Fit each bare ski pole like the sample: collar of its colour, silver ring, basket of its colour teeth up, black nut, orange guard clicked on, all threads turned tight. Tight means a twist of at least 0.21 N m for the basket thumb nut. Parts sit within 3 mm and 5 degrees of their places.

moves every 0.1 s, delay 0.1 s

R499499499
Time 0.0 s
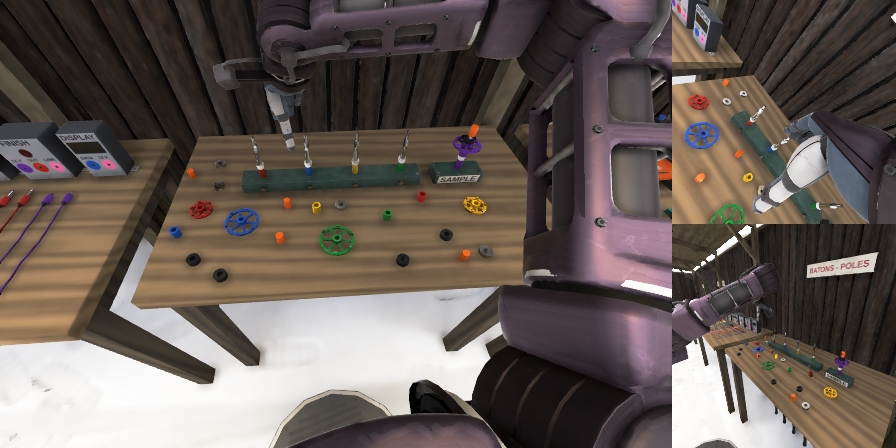C551 R479561357500600500469500595081t513490603i518589604m503590605r489590602l476588586e553513319

hold
Ri501500500r500491501l500498501
Rm501500500r500464495l502480506
Ri502500500m502500500r502446473l505455497
Rr502455456l506448474
Rl504465460
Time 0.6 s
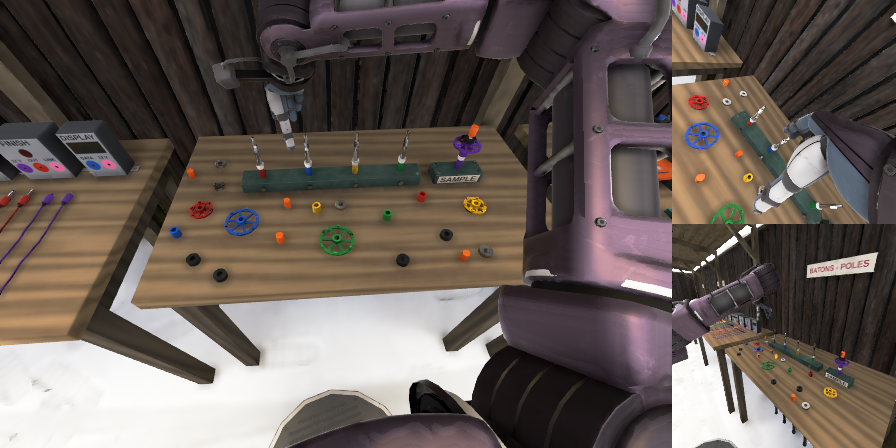C551 R479561357500600500469500595081t513490603i519589604m504590605r489568602l477577590e553513319

hold
Rl500499486
Rr500500498l501500498
Rr500500498l500500498 B502503500
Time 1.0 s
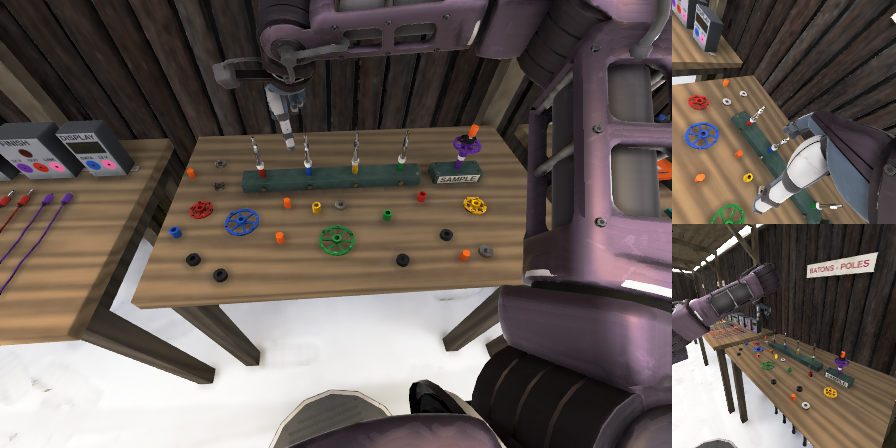C551 R479561357500600500469500595081t513489603i520589604m505590605r491533559l482533552e553513319

Rl501500498 B507509502
R498500499r500500498 B514519504
Rr500500498l500500499 B521529506
B528537507
